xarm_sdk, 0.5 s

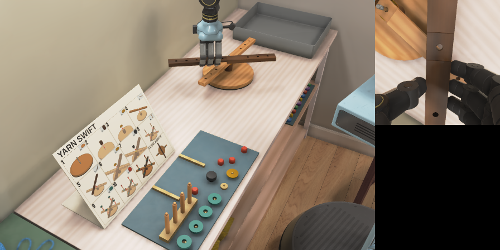R 788 110 160, 3 -2 -100, -80 60 -4, 28, tips 0 -27 175, 30 25 178, 0 24 178, -30 24 178. Base. Camera -171 1125 1006, 55 -52 -65, -69 -73 -1
arm.set_servo_cartesian([788.4, 109.9, 160.4, -177.8, 0.1, -127.0])
arm.set_gripper_position(154)
arm.move_thumb(0.0, -26.5, 175.4)
arm.move_index(30.3, 24.5, 177.8)
arm.move_middle(0.0, 24.4, 178.0)
arm.move_ring(-30.3, 24.3, 177.9)
base.move(0.0, 0.0, 0.0)

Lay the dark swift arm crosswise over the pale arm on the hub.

arm.set_servo_cartesian([822.8, 46.5, 166.5, -177.6, 0.0, -150.9])
arm.set_gripper_position(71)
arm.move_thumb(0.0, -2.9, 166.2)
arm.move_index(30.3, 12.6, 173.8)
arm.move_middle(0.0, 11.5, 174.0)
arm.move_ring(-30.3, 11.3, 173.9)
